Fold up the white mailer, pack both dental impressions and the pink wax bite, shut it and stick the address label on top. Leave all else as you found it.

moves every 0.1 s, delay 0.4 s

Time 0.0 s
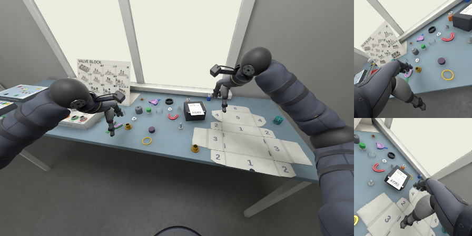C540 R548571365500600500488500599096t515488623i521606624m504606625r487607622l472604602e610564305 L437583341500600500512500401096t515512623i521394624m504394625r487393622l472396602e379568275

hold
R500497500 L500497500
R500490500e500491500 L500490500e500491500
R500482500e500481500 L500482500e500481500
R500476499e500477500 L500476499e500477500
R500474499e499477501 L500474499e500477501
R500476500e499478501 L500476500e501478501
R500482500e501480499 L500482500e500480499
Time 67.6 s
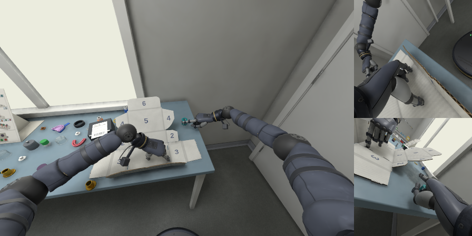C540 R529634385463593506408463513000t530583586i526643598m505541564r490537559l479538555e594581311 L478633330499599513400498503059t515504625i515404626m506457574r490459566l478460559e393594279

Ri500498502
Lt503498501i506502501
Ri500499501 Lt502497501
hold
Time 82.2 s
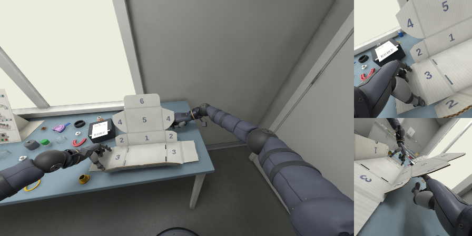C540 R494627377457590496411457489000t530583586i526643597m505541564r490537559l479538555e574581320 L412633331531595506513502401061t515505625i515402625m506457574r490460566l479461559e364570234

R494497484503496490500i503500500
R496500496501498496500 Lt497493501i500498499
Ri503499501 Lt499492502i500504501m500500499r500499499l500500499
R498502503 Lt499490502i500508502m500500497r500500497l500500497
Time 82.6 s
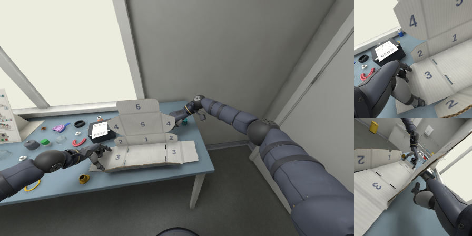C540 R493621369475597493407474473000t530583586i526644597m505541564r490537559l479538555e574573322 L412633331531595505513502401063t516506624i515400625m506457574r490460566l479461559e364570234

Ri501499500 Lt499489502l501500497
R498503501500500499500i500500499 Lt499485502i500510502m500500497r500500497
R495505493501501493500i499500499 Lt499481502i500514502m500500497r500500497l501499498
R491506484503503488500i499501500 Lm500500497l500500498
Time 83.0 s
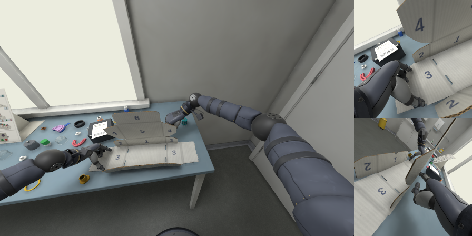C540 R492620364484599495407483469000t530583586i528644597m505541564r490537559l479538555e575568323 L411633331531595505513502401063t516506624i515401626m506456574r490460565l479461559e364570234

R483508480504504487500i500499502 Lt499478502m500500497r500500497l500500498
R475511480503504489500i501497504 Lm500500497l500500498
R465513482502505492500i504497504 Lm500500497r500499497l500499498
R458515484501506495500i506497503e471493506
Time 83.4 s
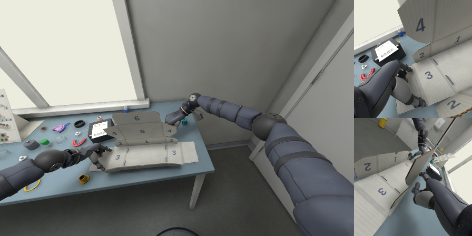C540 R491621361490599496405489470000t530583586i526644596m505541564r490537559l479538555e576565323 L411633331531595506513502401062t517507624i516403626m506456570r490460561l479460556e364570234

R456516485501506496500i508499501 Lm500500497r500499498l500499498
R459516487501506496500i508503496
R470517489500504497500i507503495
R482520492i508503495 Lt498479502m500499499r499499499l500499499
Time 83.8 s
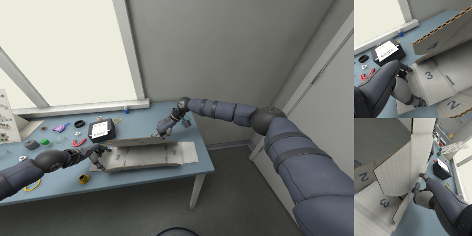C540 R483624354502600500403502476000t530583586i525642598m505541564r490537559l479538555e571562324 L411633331531595506513502401062t517507624i516404627m506456566r490460559l479460553e364570234

R491523494i508503495
R495526494t500500498i510502495
R497529493t501497501i510502496 Lr500498499
R497531492501497495500t502493504i508500499e492507499
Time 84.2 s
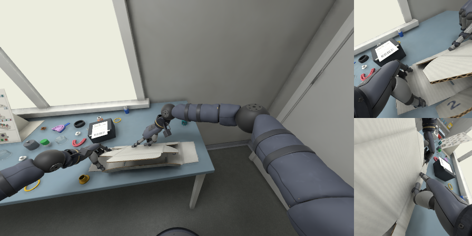C540 R468628348505600501401505486000t530583586i526646593m505541564r490537559l479538555e560561326 L411633331531595506513502401062t517507624i516404627m506456564r490459557l478459552e364570234

R499527494i506497505e492501500
R499523494t500492508i502492512e492500500 L499524497
R507514499t500491512i499493511
R518505504 L499524498
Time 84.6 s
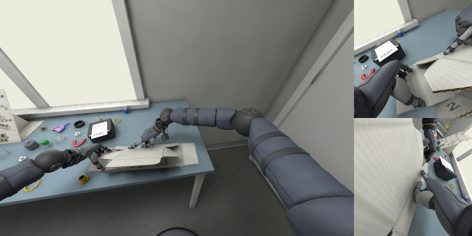C540 R466633347502600500401502487000t529586579i529652585m505541564r490537559l479538555e558565325 L411633331530595506512502401062t515507624i517405627m506455563r490458556l478458551e364570234

R526497509t501499510i497493511l499500500
R528491512t503501509i499492511
R527487515501498497500t503505504i500492511
R527487517500499499500t501503501i503491511
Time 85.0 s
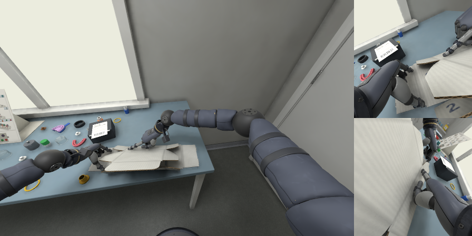C540 R466634347501600499401501487000t529583576i529653583m505541564r490537559l479538555e559565325 L411633331531595506512502401061t515507624i518405627m506455563r490457556l478458551e364570234

R529491519500499501500t499501499i504492509e523495496
R530496521500499502500i505492508
R530500524499500503500i505495505
R529503524i503501500
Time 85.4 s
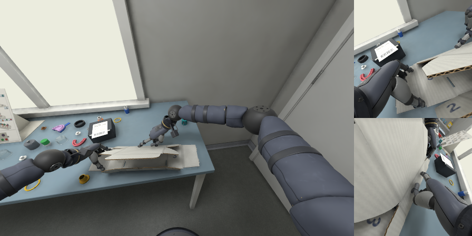C540 R478629351506600501401506486000t531582588i525646593m505541564r490537559l478538555e567562325 L411633331531595506512502401062t515507624i518405627m506455563r490457556l478458551e364570234

R527503525499501502500i499505495
R525503525500502501500i495509490 L499523497
R528502523500503500500i496504495e511499497 L500519498
R532498520500504499500i498504495e516495495 L500513498
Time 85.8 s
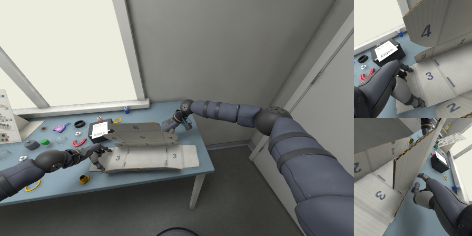C540 R492627360501600500401501486000t530583587i530637603m505541564r490537559l478538555e578564323 L411634331531595506512502401062t515507624i518405627m506455563r490457556l478458551e364571234

R540492516500505500500i500501498e524495492 L499507499499499500500
R546489513500505500500i501499501e529494488 L499501500500499500500
R550487510500506500500e530493487 L500488501499499500500
R548487509500506500500e528492486 L500477501i499502500
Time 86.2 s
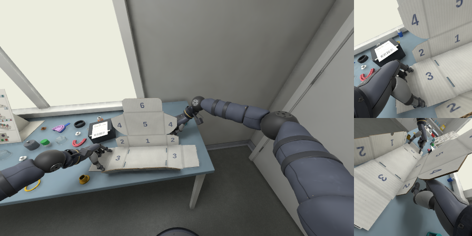C540 R503627368500600500401500488000t530583587i526645596m505541564r490537559l478538555e582564321 L412633331531595506512502401062t515507624i518405627m506455563r490457556l478458551e364570234

R532492505i500499501 L500479501499500500500t500514499i499484497m500501508r500503508l501502506
R512497501
L500499499i499486497
Lt500505499m500500505
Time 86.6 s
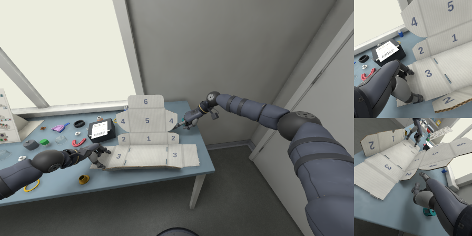C540 R522622373500600500400500496000t530583587i527644596m505541564r490537559l478538555e594562316 L412631330531595505513501401039t515491626i516418629m506455563r490457556l478458551e365569232

Lm500500504r500500502l500500502
Lr500500502
R501500499 Lr500500502l500500502
R501500498
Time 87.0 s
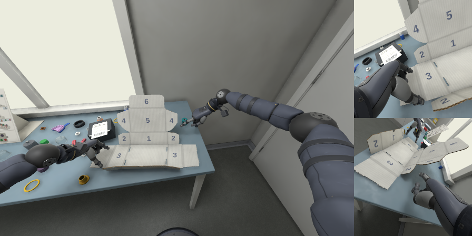C540 R530620374500600500400500499000t530583587i527643597m505541564r490537559l478538555e599561314 L412626330531595505513500401057t515503625i515406627m506456570r490460563l479460556e364567232

R501500498
Ll500501501
R501500499
hold
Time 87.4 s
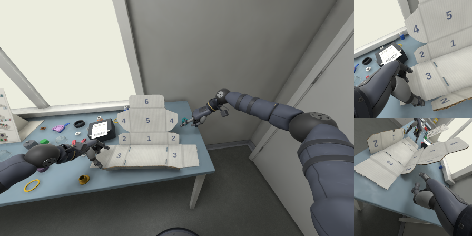C540 R530620374500600500400500499000t530583587i527643597m505541564r490537559l478538555e598561314 L412626330531595504513500401058t515504625i515406627m506457574r490460565l479460558e364567232

hold
Rt495468519i490465518m501502509r500503507l501501503 L499499502502505505500
Rt488437521i490437511 L498498505505510509500
Rt487441515i493443505 L497497505506513510500
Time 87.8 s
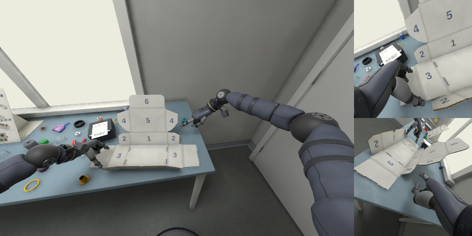C540 R531620373500600500400500499000t530583587i527643597m505541564r490537559l478538555e599560313 L412626330531595504513500401058t515504625i515406627m506457574r490460566l478461560e364567232

Rt491463504i498472496m500502503l500500502 L497497505506513510500
Rt495484500i499492497m500501502 L497497504506513511500
Rt502493499 L498497503506513510500
Rt500497499l500501501 L498498503506513510500
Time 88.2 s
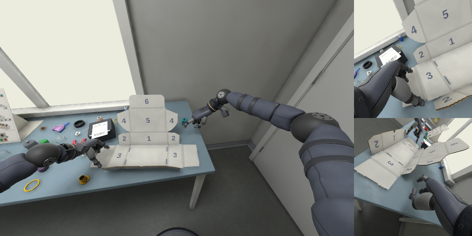C540 R531620373500600500400500499011t523542607i517594613m506542572r490540565l479539557e599560313 L411626331523597506504505400058t515504625i515406627m506457574r490460566l478461560e364567233

Rt499499499 L497498503506512510500
L497499502506512510500
R498500497 L497499502506513510500
R488498481501502500500 L496500501506513509500
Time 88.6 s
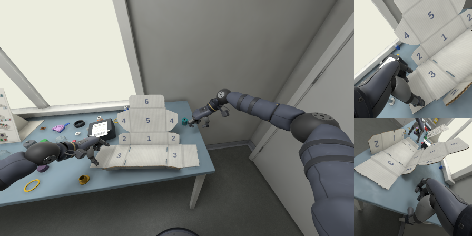C540 R531620373500600500400500499029t517517608i516579608m506543574r490540566l478538559e599560313 L410624332512599510485512402058t515504625i515406627m506457574r490460566l478461560e364567233

R478496464503504499500 L494501501505514508500
R473495454504504499500e518487489 L490504500503515506500e500498500
R472495455504504500500e513486492 L487506500502516503500e499496498
R475498462503503501500e507489495 L486509501501514501500e500499501
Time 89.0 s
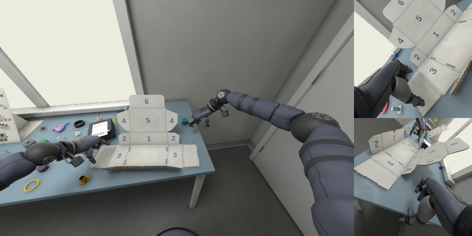C540 R530620373500600500400500499030t516516607i516578608m506543574r490540566l478539559e600560313 L408624334499598518465516408058t515504625i515406627m506457574r490460566l478461560e364567233

R479500470502502501500 L488511501500511500500
R484503478501501500500 L494514500500507500500
R487505485 L499514499
R489506489500499500500 L505510496
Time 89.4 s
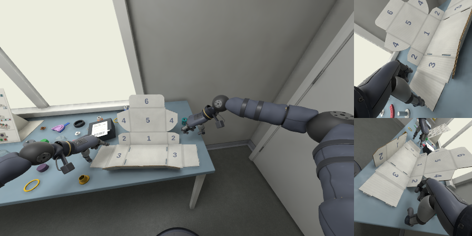C540 R519618354501600506400501505030t516516607i516578608m506543574r490540566l478539559e607554309 L403625334496597524443517420058t515504625i515406627m506457574r490460566l478461560e364565232

R490507490501499500500 L508504493
R491507490501499500500 L509501491
R490507490501499500500 L510501490t502500500
R489507491501499500500 L510501490
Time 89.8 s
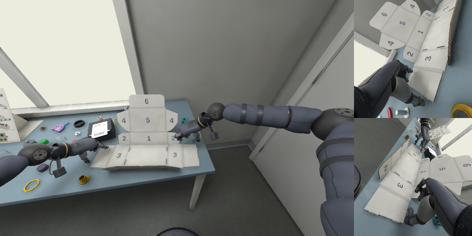C540 R513619346501600508400501507030t516516607i516578608m506543574r490540566l478539559e606553309 L401630334498597524436517425058t515504625i515406627m506457574r490460566l478461560e364567233

R487507491501499500500 L510500491
R482508492500498500500 L510500491t503499500
R474510493500496500500e477502514 L509499492
R464511495499494499500 L504494496
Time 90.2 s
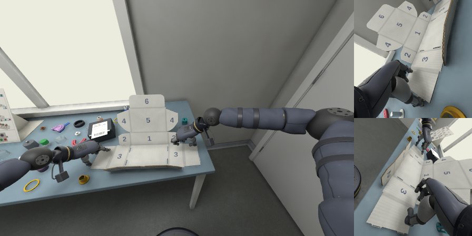C540 R509622342501600509400501505030t516516607i516578608m506543574r490540566l478539559e604554311 L405631331497597524436517425059t513505624i515406627m506457574r490460566l478461560e364565231

R455512495499493499500 L499487499
R450513496498493499500 L496483501t499500500
R451512496498493499500 L497483501
R469507497499495499500e469504509 L499489502
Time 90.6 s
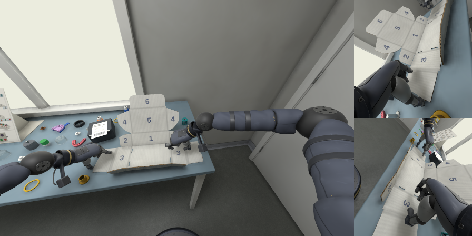C540 R499626338501600510400501501030t516516607i516578608m506543574r490540566l478539559e594555316 L409630327497597524436517425058t516505624i515406627m506457574r490460566l478461560e364563229

R489502499e488500503
Re500499500
hold
hold
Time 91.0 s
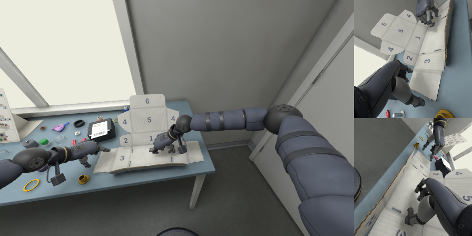C540 R479631336502600507401503490030t516516607i516578608m506543574r490540566l478539560e576560323 L408624327497597524436517425058t515504624i515406627m506457574r490460566l478461560e364561228

hold
hold
R500499500
hold
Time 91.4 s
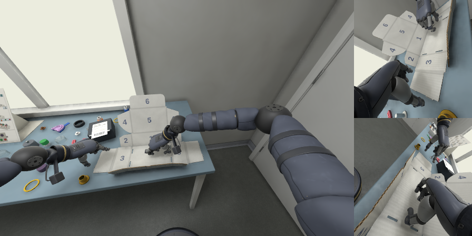C540 R478631336503600507401503489030t516516607i516578608m506543574r490540566l478539560e575560323 L408624328497597524436517425058t515504624i515406627m506457574r490460566l478461560e363561228

hold
hold
Re502507499
R500500500e504521497
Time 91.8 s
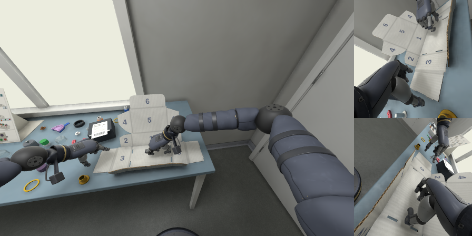C540 R478631336502600507401503490030t516516607i516578608m506543574r490540566l478539560e575560323 L408624328498597524436517425058t515504624i515406627m506457574r490460566l478461560e363561228

Re506534494
Re504538492 L500499500
Re502539490
Re499538489
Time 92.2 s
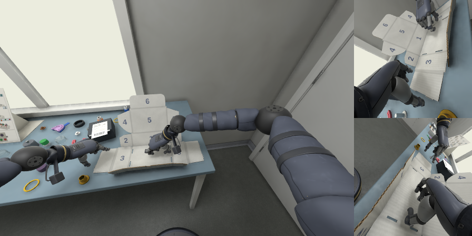C540 R478631336502600507401503489030t516516607i516578608m506543574r490540566l478539560e576561323 L408624328498597524436517425058t515504624i515406627m506457574r490460566l478461560e364561228

Re497537488
Re494536487
Re491537485
Re488535484
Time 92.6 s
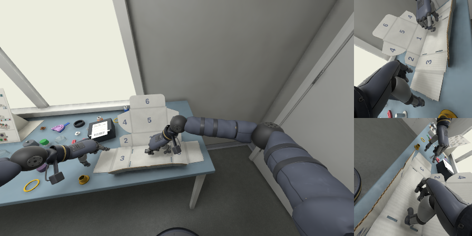C540 R478631336502600507401503490030t516516607i516578608m506543574r490540566l478539560e578576319 L408624328498597524436517425058t515504624i515406627m506457574r490460566l478461560e363561228

Re486534483
Re483533482
R499500500e480531481
Re484522486
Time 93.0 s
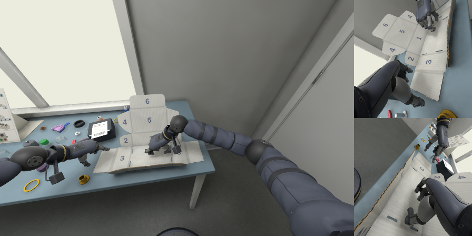C540 R478631336502600507401503490030t516516607i516578608m506543574r490540566l478539560e575592314 L408624328498597524436517425058t515504624i515406627m506457574r490460566l478461560e364561228

R500500500
hold
hold
hold
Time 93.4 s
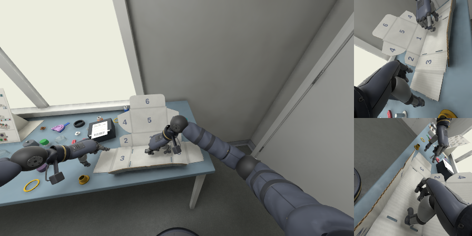C540 R478631336502600507401503490030t516516607i516578608m506543574r490540566l478539560e569606306 L408624328498597524436517425058t515504624i515406627m506457574r490460566l478461560e364561228

L502502502497495495500t500504500i500492498
L503504504495490491500t500508499i500488497
L504505505494488490500
L505505505494487489500
L505504505494487489500
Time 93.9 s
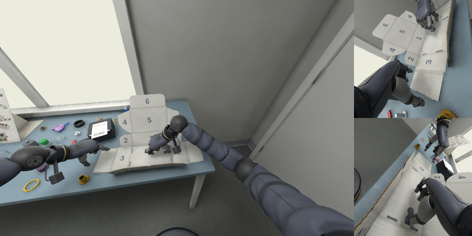C540 R478631336503600507401503489030t516516607i516578608m506543574r490540566l478539560e567608304 L408624328498597524436517425058t515504624i515406627m506457574r490460566l478461560e363561228

L505504505494488489500
L505503506493488490500
L505503507493487490500
L506502508494487490500
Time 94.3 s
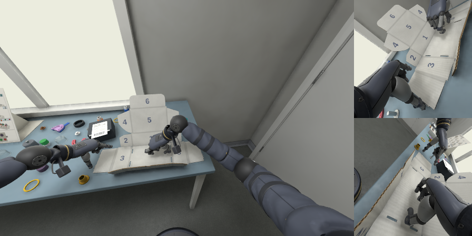C540 R478631336503600507401503489030t516516607i516578608m506543574r490540566l478539560e567608304 L410626330510598516455519413071t515512623i515396624m506457574r490460566l478461560e364564230

L506502507494488489500
L506501507494488489500
L505501508494488490500
L505501509494487490500
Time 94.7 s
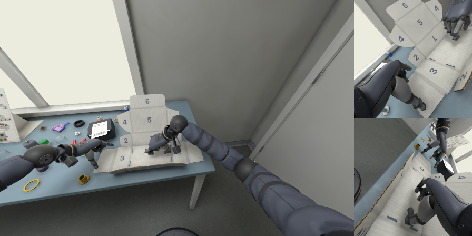C540 R478631336503600507401503490030t516516607i516578608m506543574r490540566l478539560e567608304 L412627332521597510472516405071t515512623i515396624m506457574r490460566l478461560e364567233

L506500509494487489500
L506500509494488489500
L506500509494489490500
L503500506496493494500
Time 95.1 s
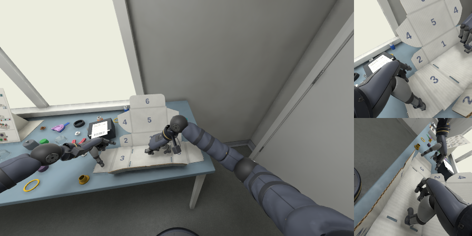C540 R478631336503600507401503490030t516516607i516578608m506543574r490540566l478539560e567608304 L415628335535593507492510401071t515512623i515396624m506457574r490460566l478461560e365570235

hold
hold
hold
hold
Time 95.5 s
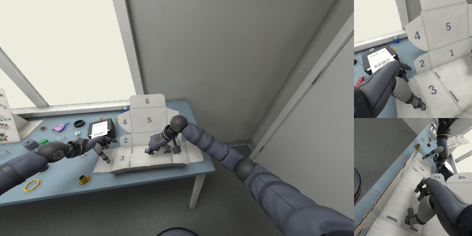C540 R478631336503600507401503490030t516516607i516578608m506543574r490540566l478539560e567608304 L418628339548587506510501401071t515512623i515396624m506457574r490460566l478461560e366573238

hold
Lt499505498i507494498
Lt498514494
Lt499516492
Lt499513493i502494498
hold
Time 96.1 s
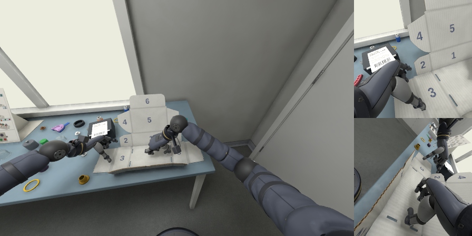C540 R478631336503600507401503489030t516516607i516578608m506543574r490540566l478539560e567608304 L418628339550586506513500401072t515513623i517396624m506457574r490460566l478461560e366574239

Li501494498
Lt500501499i501494497
Li501494497
Li501491496
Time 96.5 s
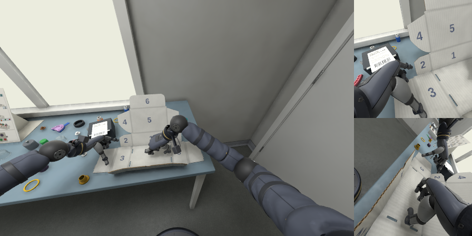C540 R478631336503600507401503489030t516516607i516578608m506543574r490540566l478539560e567608304 L418628339550587506513500401091t513530614i522391623m506457574r490460566l478461560e366574239

Li500490494
Li500493496
hold
R500502500
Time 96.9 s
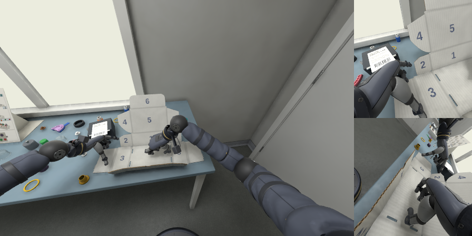C540 R478631336503600507401503489030t516516607i516578608m506543574r490540566l478539560e567608304 L418628339550587506513500401095t513531614i523384620m506457574r490460566l478461560e366574239

R497511500
R494522501500501500500 L502500500500499499500
R495526501 L510501500501500493500
R498524500 L518503499502500486500
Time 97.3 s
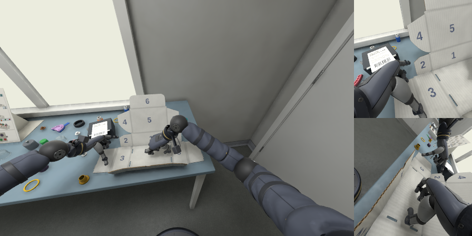C540 R478631336503600507401503490030t516516607i516578608m506543574r490540566l478539560e567608304 L418628339550587506513500401096t513531613i523376615m506457574r490460566l478461560e366574239

R501519499 L520504497502502484500
R501520500 L516506493501504485500
L509507483499510488500i503501501
Ri499502503 L502505472499514492500i503502502
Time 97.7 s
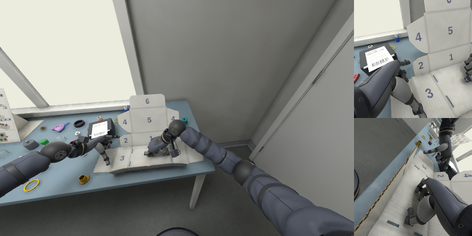C540 R476637337502600508400502490029t516516607i516577606m506543574r490540566l478539560e566610303 L421628340555583507513500401096t513531613i523376615m506457574r490460566l478461560e366575239

L499502469499515495500i503502501
Ri499502504 L499501473500512496500
L502501483500502497500i500504502
Ri499503504 L507502493499492499500i498506504
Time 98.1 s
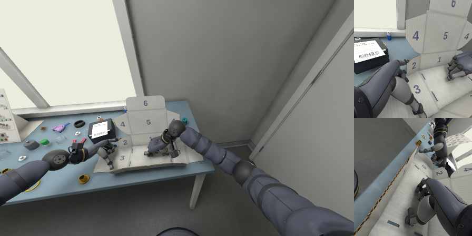C540 R476637337502600509400503491029t516516607i516577606m506543574r490540566l478539560e565610304 L427629332571570501501500400096t513531613i524374614m506457574r490460566l478461560e366576235

Ri499503504 L508502500499488500500i496505503
Ri499504504 L507502503499487500500i495505503
Ri499504505 L507501506500489500500i496505503
Ri499505505 L508497517500494504500t502498502i499505503
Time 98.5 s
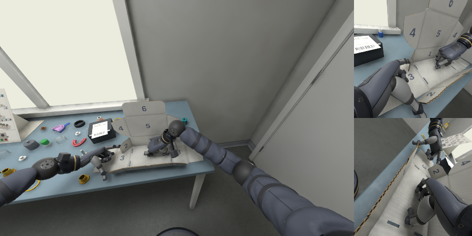C540 R476637338502600509400502491029t516516607i516576606m506543574r490540566l478539560e565610304 L429629323574567498498500400096t513531613i525376615m506457574r490460566l478461560e365572230

L506496531499498509500t503497503i503501501
L502497530499499509500i507496498e504513520
Ri499506505 L499500517499499504500i510491494
L498501506i509494496
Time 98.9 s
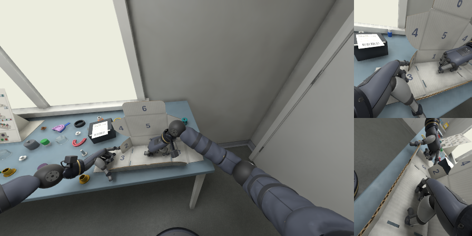C540 R476637338501600509400502491029t516516607i516576606m506543574r490540566l478539560e565610304 L432629325573568509512500401096t512532613i519380617m506457574r490460566l478461560e364569231

Ri499507505 Lt502501500i505496497
hold
Ri498508506
hold
